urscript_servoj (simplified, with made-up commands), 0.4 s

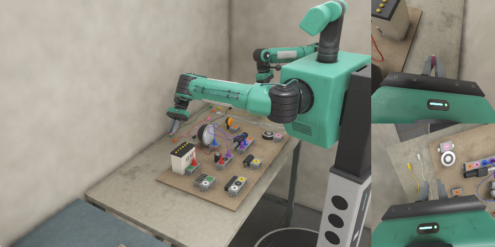R joints 81 49 -78 121 -82 103 -116, 440 -202 1074, -21 -3 -98, -16 99 0, 22. L joints 91 14 -124 60 86 -103 -28, 682 277 952, -23 69 -69, 95 31 0, 11. Torso joints 712. Base. Camera -471 1164 1740, 68 -58 -46, -67 -74 -6
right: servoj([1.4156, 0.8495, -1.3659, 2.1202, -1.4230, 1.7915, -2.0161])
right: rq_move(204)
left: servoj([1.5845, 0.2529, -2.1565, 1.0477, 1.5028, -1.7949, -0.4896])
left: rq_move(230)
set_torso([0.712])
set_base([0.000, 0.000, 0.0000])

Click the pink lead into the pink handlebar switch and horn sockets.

right: servoj([1.4212, 0.8076, -1.3660, 2.0466, -1.4270, 1.7953, -2.0122])
right: rq_move(203)
left: servoj([1.6668, 0.2336, -2.0019, 1.0216, 1.6549, -1.8171, -0.3910])
left: rq_move(255)
set_base([0.000, 0.000, -0.0002])
